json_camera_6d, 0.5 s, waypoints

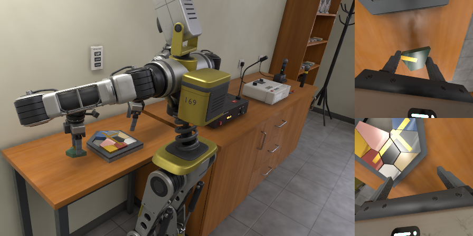R -228 18 1348, -28 85 45, -28 -52 80, 110. L -412 121 1135, -11 91 41, 50 41 -76, 62. Base. Camera 1502, 11 -90 -41
{"right": {"position": [-0.228, 0.018, 1.348], "rotation": [-0.918, -0.096, -0.386, -0.284, -0.522, 0.805], "gripper": 0.110}, "left": {"position": [-0.412, 0.121, 1.135], "rotation": [0.857, -0.118, 0.501, 0.502, 0.405, -0.764], "gripper": 0.062}, "base": [0.000, 0.000, 0.000]}

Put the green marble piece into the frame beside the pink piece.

{"right": {"position": [-0.183, -0.034, 1.393], "rotation": [-0.873, -0.199, -0.445, -0.251, -0.597, 0.762], "gripper": 0.110}, "left": {"position": [-0.391, 0.101, 1.180], "rotation": [0.984, 0.047, 0.174, 0.139, 0.421, -0.896], "gripper": 0.052}, "base": [0.000, 0.000, 0.000]}
